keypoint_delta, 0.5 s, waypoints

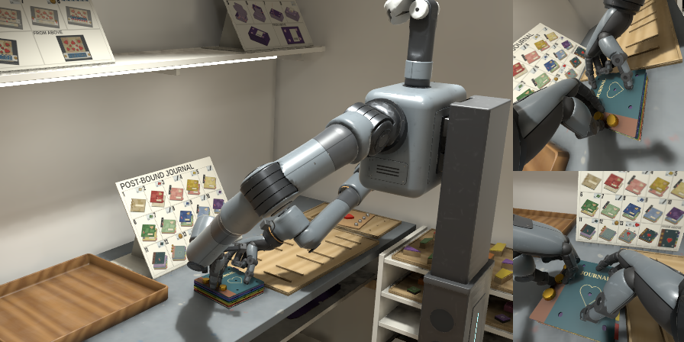R -35 760 1618, -36 85 -37, -66 5 75, 55, tips 19 -2 123, 28 95 125, 6 44 74, -13 41 65. L -89 758 1555, 0 100 4, 1 4 -100, 10, tips 11 -34 122, 25 -59 123, 6 -62 123, -13 -40 62. Base. Camera 806, 1 27 96, 100 -3 0

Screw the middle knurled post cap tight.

R498508500497502506504501499t497501500i499498500m500500500r500500500 L490507502495499515531499472t505483494i500504499m500506498r500499495 B500500500
